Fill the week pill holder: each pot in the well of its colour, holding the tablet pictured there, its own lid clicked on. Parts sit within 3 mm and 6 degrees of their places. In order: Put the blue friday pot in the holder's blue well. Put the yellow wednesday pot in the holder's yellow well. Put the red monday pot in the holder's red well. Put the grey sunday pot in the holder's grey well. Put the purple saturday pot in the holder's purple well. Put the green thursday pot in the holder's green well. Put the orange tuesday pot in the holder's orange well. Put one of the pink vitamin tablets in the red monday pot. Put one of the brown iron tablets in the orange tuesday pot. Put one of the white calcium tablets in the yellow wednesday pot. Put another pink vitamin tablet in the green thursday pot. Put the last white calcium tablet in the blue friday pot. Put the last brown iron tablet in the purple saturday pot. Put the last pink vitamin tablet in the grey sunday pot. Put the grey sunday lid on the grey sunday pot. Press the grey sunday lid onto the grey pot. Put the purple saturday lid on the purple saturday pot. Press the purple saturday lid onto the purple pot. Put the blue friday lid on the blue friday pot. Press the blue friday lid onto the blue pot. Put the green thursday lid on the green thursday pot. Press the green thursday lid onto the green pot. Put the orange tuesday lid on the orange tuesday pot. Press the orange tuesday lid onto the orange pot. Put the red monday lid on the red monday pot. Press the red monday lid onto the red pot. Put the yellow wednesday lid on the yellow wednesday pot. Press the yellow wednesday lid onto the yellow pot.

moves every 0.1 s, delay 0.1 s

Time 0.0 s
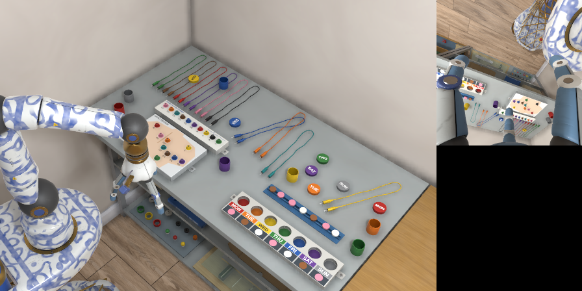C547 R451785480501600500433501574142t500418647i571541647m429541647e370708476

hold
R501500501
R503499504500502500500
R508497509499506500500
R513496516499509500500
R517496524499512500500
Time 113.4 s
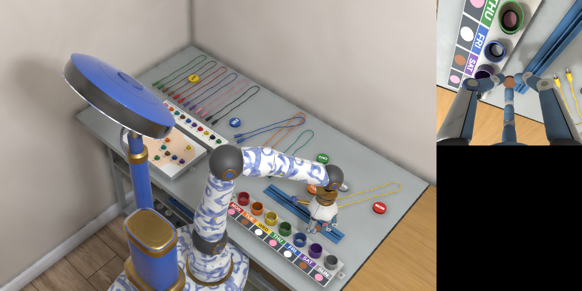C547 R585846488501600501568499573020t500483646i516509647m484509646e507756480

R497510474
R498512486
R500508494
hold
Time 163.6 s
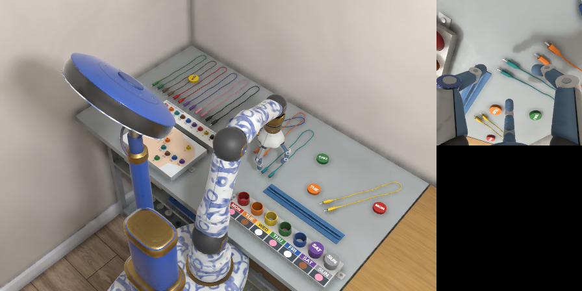C547 R548846574500600499564501577087t500448647i545526647m455526646e511762507

R476500552501501500500
R475500552501501500500
R475500552501501500500
R476501552501502500500
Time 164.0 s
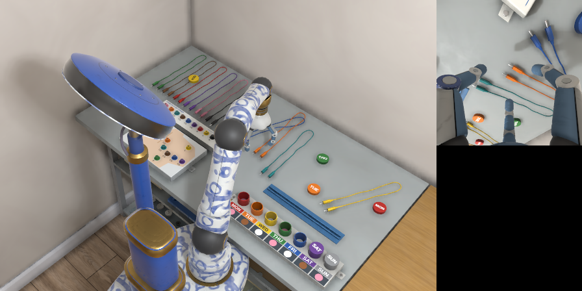C547 R537846596500600499565501576087t500448647i545526647m455526646e512769523

R476501552
R476501552501501500500
R477502551
R479510546501501500500
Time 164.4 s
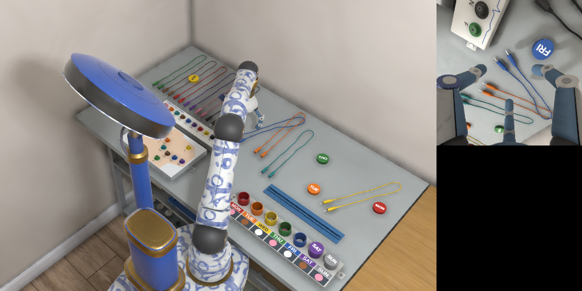C547 R527846618500600499567501575087t500448647i545526647m455526646e511785542

R482519538
R490522524501501500500
R496521511
R500512503
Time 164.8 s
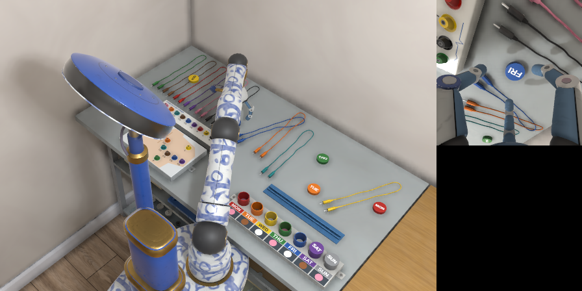C547 R521854632500600499568501574087t500448647i545526647m455526646e510799552

hold
R500500500
hold
hold
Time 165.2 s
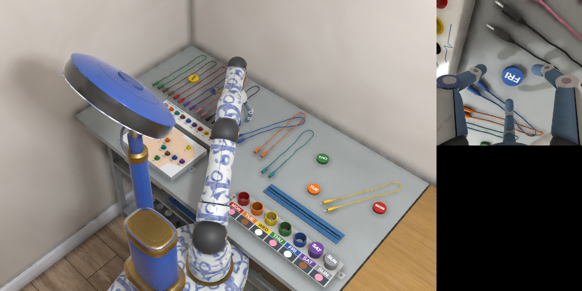C547 R520856632500600499568501574087t500448647i545526647m455526646e510799552

hold
R502509503t500506500i495497500m505497500
R504517505t500511500i490494500m510494500
R504518504t500512500i490494500m511494500
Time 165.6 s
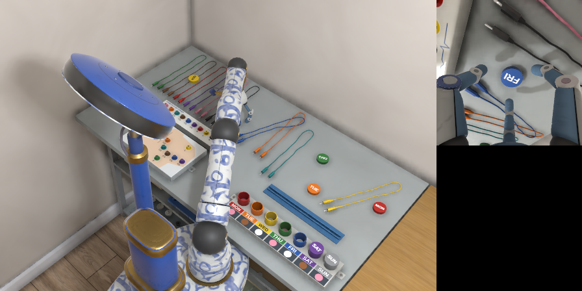C547 R521860633500600499568501574078t500453647i541524647m459524646e510801553

R502513501501500500500t500502500i497498500m503498500
R500507500t500507499i491495499m508495499
Rt500503500i497498500m503498500
Rt500506499i494496499m506497499
